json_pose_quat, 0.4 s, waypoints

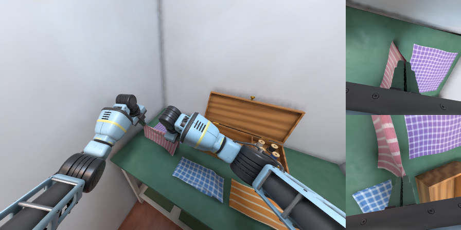R 565 -26 125, 29 -17 -94, 82 -47 34, 2. L 679 180 129, 29 -17 -94, 82 -47 34, 2. Base. Head 0 38. Camera 152 0 609, 79 0 -62, 0 -100 0
{"right": {"position": [0.565, -0.026, 0.125], "rotation": [0.149, 0.852, 0.495, 0.083], "gripper": 0.002}, "left": {"position": [0.679, 0.180, 0.129], "rotation": [0.150, 0.852, 0.494, 0.083], "gripper": 0.002}, "base": [0.000, 0.000, 0.000], "head": [-0.002, 0.663]}

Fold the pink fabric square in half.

{"right": {"position": [0.586, -0.039, 0.139], "rotation": [0.178, 0.847, 0.491, 0.101]}, "left": {"position": [0.700, 0.168, 0.143], "rotation": [0.179, 0.847, 0.490, 0.100]}, "head": [-0.004, 0.663]}
